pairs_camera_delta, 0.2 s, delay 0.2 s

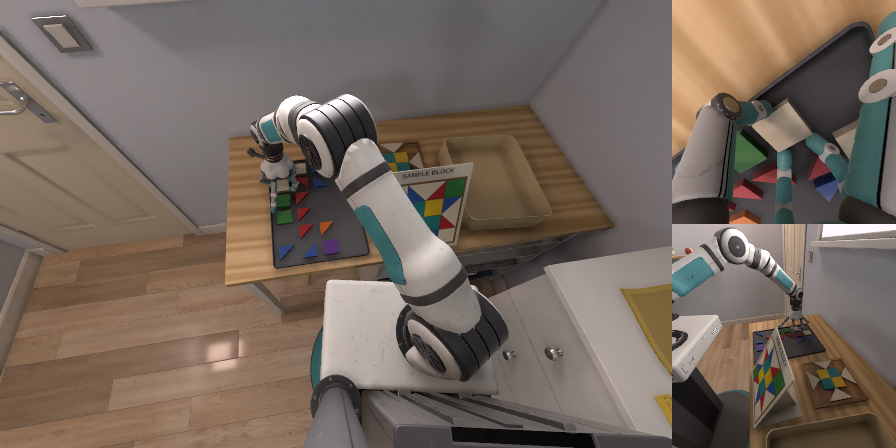R -193 -143 969, 0 46 89, 99 -14 7, 53, tips 0 -34 147, 112 -36 130, 20 28 147, -20 28 147, -111 -36 131. Base. Camera 818, 0 -46 -89

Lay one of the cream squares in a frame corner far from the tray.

position x=+0 y=-4 z=-7 grip=-3 thumb thumb_x=+0 thumb_y=+2 thumb_z=+0 index index_x=-2 index_y=+1 index_z=+2 middle middle_x=+0 middle_y=-1 middle_z=+0 ring ring_x=+0 ring_y=-1 ring_z=+0 little little_x=+2 little_y=+1 little_z=+1
